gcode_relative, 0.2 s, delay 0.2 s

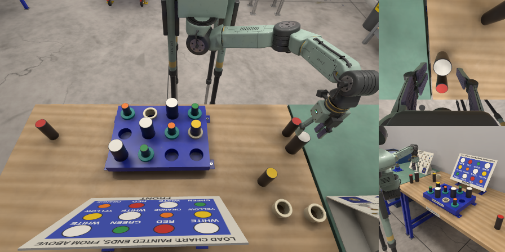R 698 382 146, 0 0 -100, 0 -100 0, 66. Base. Camera 1078 -81 770, -54 3 -84, 2 100 3

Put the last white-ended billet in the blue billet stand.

G91 G1 X0.7 Y-0.3 Z-8.2
